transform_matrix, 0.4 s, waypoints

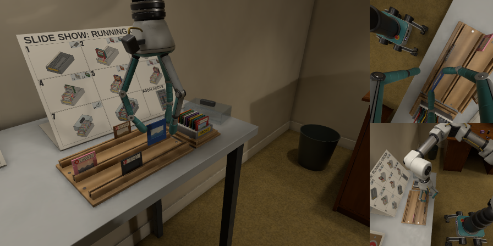R 504 -55 110, -10 1 -99, 99 -9 -10, 57, tips 0 -34 200, 30 17 200, -30 17 199. Base. Camera 153 262 350, 60 -67 -45, -75 -67 0
matrix: 0.089 0.991 -0.100 0.504 0.996 -0.088 0.009 -0.055 0.000 -0.100 -0.995 0.110; gripper: 0.057; thumb: 0.000 -0.034 0.200; index: 0.030 0.017 0.200; middle: -0.030 0.017 0.199
base: 0.000 0.000 0.000

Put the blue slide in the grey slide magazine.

matrix: 0.705 0.707 -0.055 0.530 0.708 -0.706 0.005 -0.099 -0.036 -0.042 -0.998 0.130; gripper: 0.054; index: 0.028 0.017 0.199; middle: -0.027 0.017 0.199
base: -0.001 0.000 0.000
